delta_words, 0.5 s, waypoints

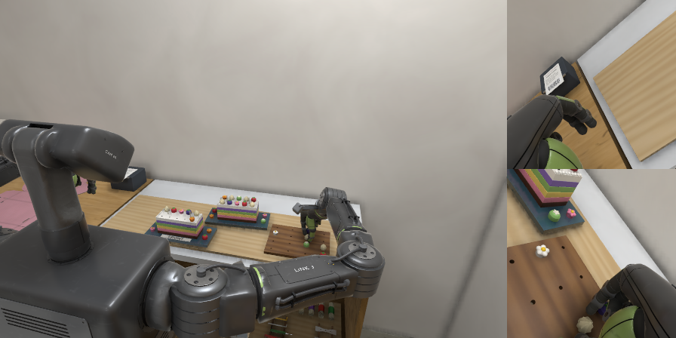R 190 647 872, -1 100 -1, -27 1 96, 13, tips 15 27 124, 15 66 126, 7 44 74, -10 40 66, -21 39 59. L -578 524 915, 0 100 0, -26 0 -97, 69, tips 15 -5 124, 23 -89 125, 6 -88 125, -10 -40 66, -22 -39 60. Base. Camera 1536, 0 42 91, 100 -1 0

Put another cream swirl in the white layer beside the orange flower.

R down 1 close 9t500505500i501493500m500500500r500500500l499500499 L right 0 open 1t500500500i500500500m500500500r500500499l500500500 B500500500
